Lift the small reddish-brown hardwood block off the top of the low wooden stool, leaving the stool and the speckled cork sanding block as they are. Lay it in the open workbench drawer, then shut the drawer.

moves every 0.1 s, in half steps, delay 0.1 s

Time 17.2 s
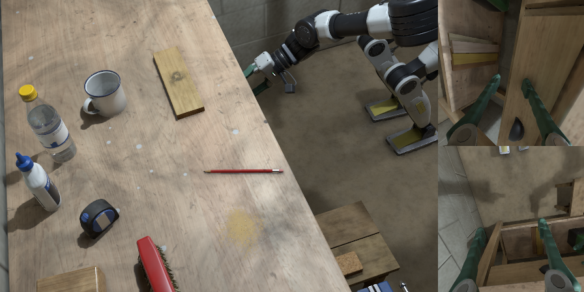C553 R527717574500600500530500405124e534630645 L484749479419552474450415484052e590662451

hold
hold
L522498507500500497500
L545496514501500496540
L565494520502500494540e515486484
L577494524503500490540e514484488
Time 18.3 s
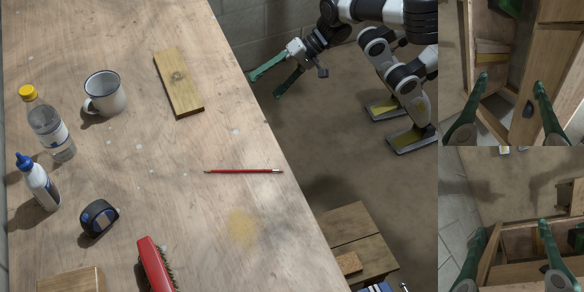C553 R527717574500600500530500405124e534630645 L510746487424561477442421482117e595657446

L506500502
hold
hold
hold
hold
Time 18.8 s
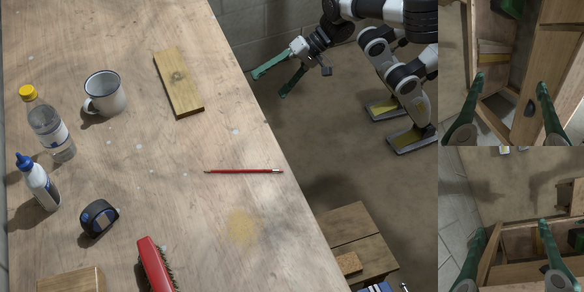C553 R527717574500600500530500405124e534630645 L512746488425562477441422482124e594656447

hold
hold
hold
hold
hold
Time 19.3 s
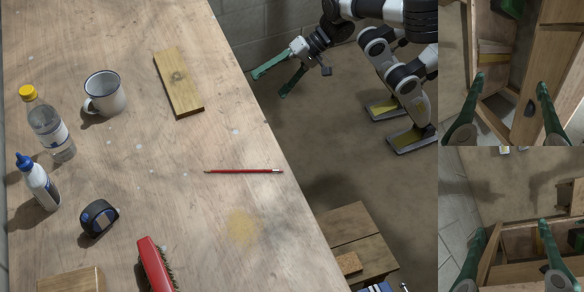C553 R527717574500600500530500405124e534630645 L512746488425562477441422482124e594656447

done
